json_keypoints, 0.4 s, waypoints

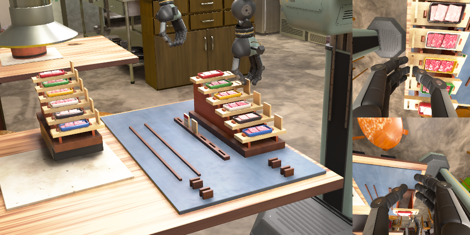R 449 -388 233, -6 25 -97, -97 -23 0, 15, tips 0 -17 145, 23 15 146, 0 15 146, -23 15 147. L 372 32 169, -5 0 -100, 100 -1 -5, 0, tips 0 9 146, 23 -16 147, 0 -8 146, -23 -16 147. Base. Camera 1160 1335 616, -35 -87 -35, -92 39 -5
{"right": {"points": [456.0, -418.8, 348.5, 466.2, -384.4, 232.7, 432.3, -392.3, 232.6], "thumb": [0.0, -17.0, 144.9], "index": [23.0, 15.2, 146.4], "middle": [0.0, 15.4, 146.3], "ring": [-23.0, 15.4, 146.7]}, "left": {"points": [377.9, 32.5, 288.7, 381.8, 31.8, 168.4, 361.8, 32.0, 169.4], "thumb": [0.0, 9.3, 145.6], "index": [23.0, -15.6, 146.8], "middle": [0.0, -8.1, 145.7], "ring": [-23.0, -15.6, 146.7]}, "base": [0.0, 0.0, 0.000]}

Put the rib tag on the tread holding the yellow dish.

{"right": {"points": [456.0, -418.9, 348.4, 466.4, -384.5, 232.6, 432.2, -392.4, 232.5], "thumb": [0.0, -17.1, 145.2], "index": [23.0, 15.4, 145.9], "middle": [0.0, 15.6, 145.9], "ring": [-23.0, 15.3, 146.7]}, "left": {"points": [377.7, 32.5, 280.7, 381.7, 31.9, 160.4, 361.7, 32.0, 161.4], "thumb": [0.0, 1.7, 142.6], "index": [23.0, -15.7, 146.7], "middle": [0.0, 3.6, 140.0], "ring": [-23.0, -15.7, 146.6]}, "base": [0.6, 0.5, 0.000]}
